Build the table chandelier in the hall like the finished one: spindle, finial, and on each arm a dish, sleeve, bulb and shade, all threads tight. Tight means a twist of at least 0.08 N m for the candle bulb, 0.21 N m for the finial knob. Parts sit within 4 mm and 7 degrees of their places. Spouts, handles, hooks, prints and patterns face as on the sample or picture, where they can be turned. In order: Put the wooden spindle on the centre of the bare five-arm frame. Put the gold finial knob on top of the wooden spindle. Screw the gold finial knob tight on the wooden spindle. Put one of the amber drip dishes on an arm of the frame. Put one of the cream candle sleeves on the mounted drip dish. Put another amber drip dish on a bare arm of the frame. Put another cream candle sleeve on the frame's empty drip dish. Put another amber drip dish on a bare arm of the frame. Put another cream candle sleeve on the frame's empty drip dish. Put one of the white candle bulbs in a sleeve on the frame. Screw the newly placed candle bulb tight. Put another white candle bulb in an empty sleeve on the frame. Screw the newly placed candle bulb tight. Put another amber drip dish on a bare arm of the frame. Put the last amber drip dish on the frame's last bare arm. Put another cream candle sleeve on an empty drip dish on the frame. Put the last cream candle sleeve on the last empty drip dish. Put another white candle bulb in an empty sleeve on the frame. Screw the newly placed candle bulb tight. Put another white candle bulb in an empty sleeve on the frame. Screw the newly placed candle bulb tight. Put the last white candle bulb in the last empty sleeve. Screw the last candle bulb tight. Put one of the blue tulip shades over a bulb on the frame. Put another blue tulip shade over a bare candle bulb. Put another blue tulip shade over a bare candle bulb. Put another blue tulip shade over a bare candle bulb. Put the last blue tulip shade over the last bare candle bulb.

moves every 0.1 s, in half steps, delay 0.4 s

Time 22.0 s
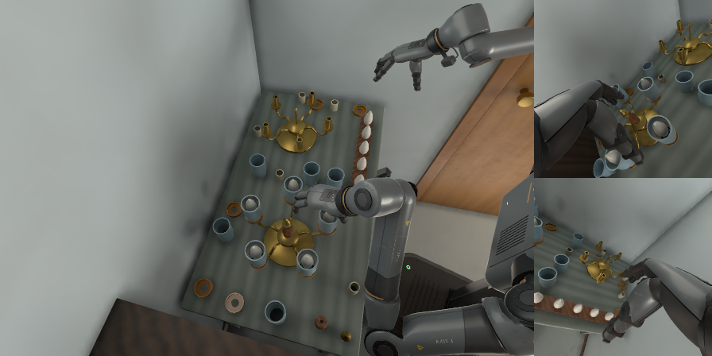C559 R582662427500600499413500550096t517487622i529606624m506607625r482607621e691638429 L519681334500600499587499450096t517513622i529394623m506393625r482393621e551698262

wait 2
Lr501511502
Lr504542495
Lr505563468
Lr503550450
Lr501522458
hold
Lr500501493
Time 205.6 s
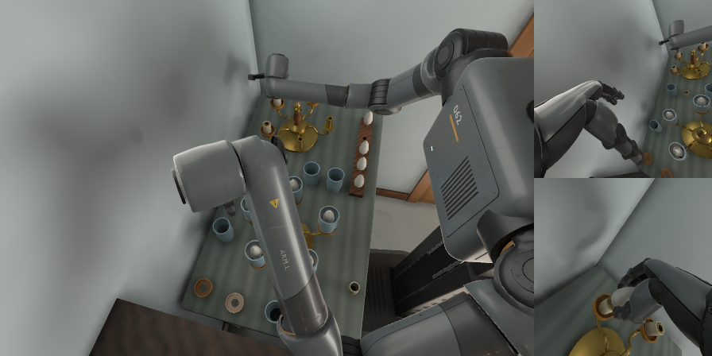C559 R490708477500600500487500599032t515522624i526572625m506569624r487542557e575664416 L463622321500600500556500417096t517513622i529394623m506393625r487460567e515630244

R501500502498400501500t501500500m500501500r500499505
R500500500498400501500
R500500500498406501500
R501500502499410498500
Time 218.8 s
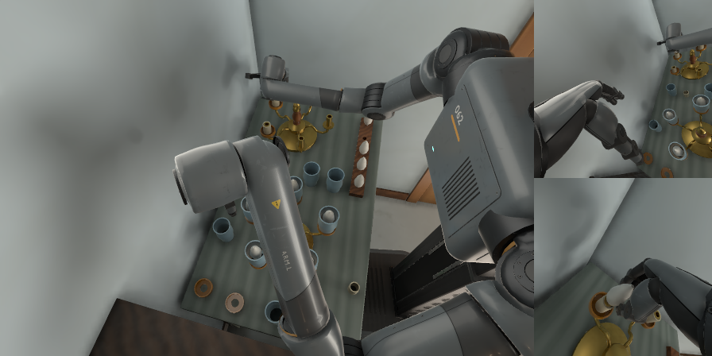C559 R491710477500600500521500598016t511530622i525566624m506560622r486543556e566664411 L464621320500600500556500417096t517513622i529394623m506393625r487460567e515630244

R489486499t501499500m500502500
R491478498t501499500i500502500m500503500
R496460499t502499500i500502500m500503500e499492511
R500440500t502498500i500504500m500506501r500500501e500492515
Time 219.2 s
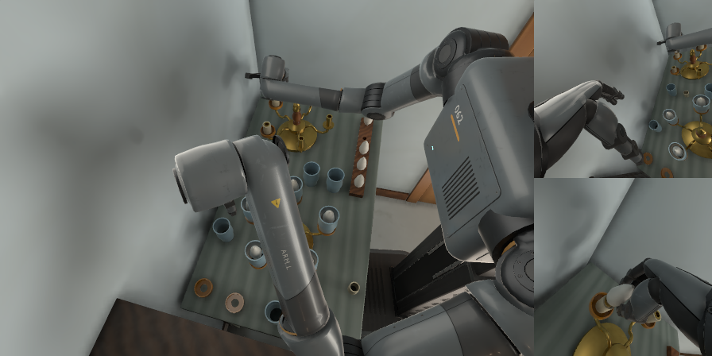C559 R491709477500600500521500598018t509528622i525566624m506560622r486543556e566664411 L463622321500600500556500417096t517513622i529394623m506393625r487460567e515630244

R507426496499494498500t504490500i501510500m500513501r500499505e506496513
R512420492499484498500t505488501i501511500m500515502r500497506 L502498501
R523440485499466498500i501507500m500512501r500498507
R535468477498446501500t503495501m500506501r500499505
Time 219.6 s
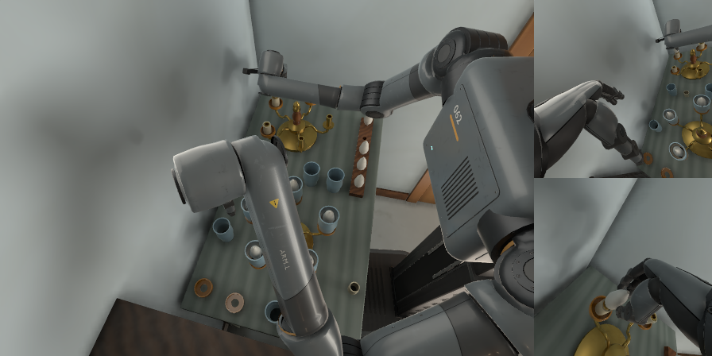C559 R490699477500600501520500598027t511525623i526571625m506566623r486543557e566663413 L463622320500600500556500417096t517513622i529394623m506393625r487460567e515630244

R544488471498436501500i500501500r500500504
R545498470499436498500t501499500
R541504469499434498500e600500506 L501500498
R539506470500434500500
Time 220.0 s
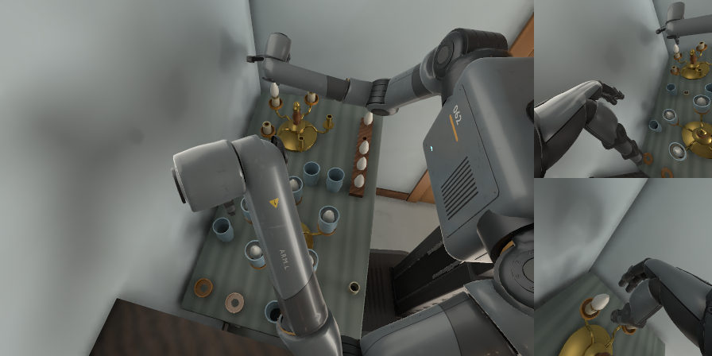C559 R496688473500600500489500599050t516513624i527580625m506580624r487540565e576665415 L463622321500600500556500417096t517513622i529394623m506393625r487460567e515630244

R541508469498434501500
R544508471498434501500
R544508473498436501500
R544510471498436499500
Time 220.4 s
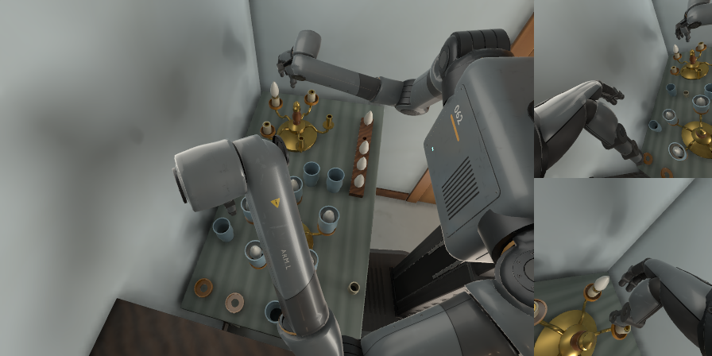C559 R504688467500600501448499585051t517513624i527580625m506580625r487540567e598666415 L463622321500600500556500417096t517513622i529394623m506393625r487460567e515630244

R542510471499436498500
R542510473498434501500
R544510473498434501500 L498500501
R544512473498434499500
